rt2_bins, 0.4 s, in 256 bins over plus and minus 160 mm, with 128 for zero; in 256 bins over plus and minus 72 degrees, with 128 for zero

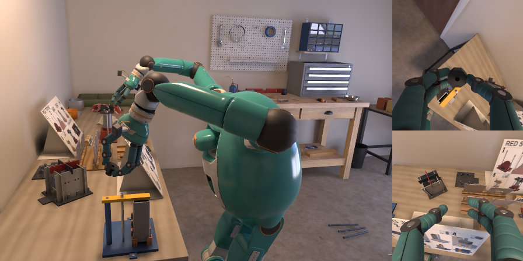R 491 -395 1149, 63 11 -77, 17 -99 0, 38, tips 0 -28 146, 12 27 147, -12 27 147. L 491 329 1133, 46 -8 -89, 67 -62 41, 27, tips 0 23 145, 12 -22 146, -12 -20 146. Base. Camera 463 1099 1463, -23 -93 -29, -97 23 4

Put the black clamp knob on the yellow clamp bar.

0 128 128 128 128 128 128 179 128 128 128 128 128 128 128 128 128 128 115 122 118 138 153 231 128 128 128 128 128 128 128 128 128 128 128 128
